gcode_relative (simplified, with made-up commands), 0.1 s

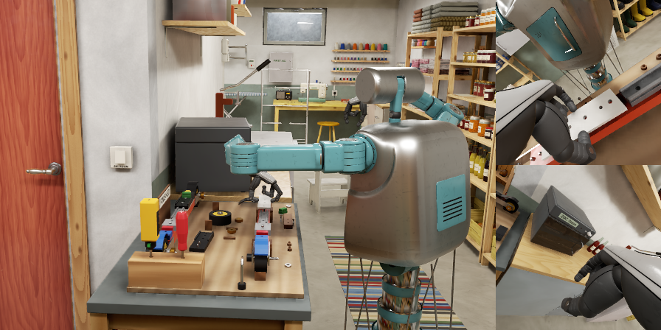R 459 -308 1218, 17 5 -98, 95 26 18, 21, tips 15 22 125, 15 72 126, 6 44 74. L 412 244 978, -7 10 -99, 66 75 2, 24, tips 16 -20 107, 17 -74 107, 7 -45 62. Base. Camera -854 1476 1495, 72 -66 -21, -67 -74 1

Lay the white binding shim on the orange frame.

T1 G91 G1 X0.0 Y0.0 Z0.0 A0.0 B0.0 C0.0 S21.5
T2 G91 G1 X-0.1 Y-0.1 Z-2.3 A0.1 B0.1 C0.0 S9.3
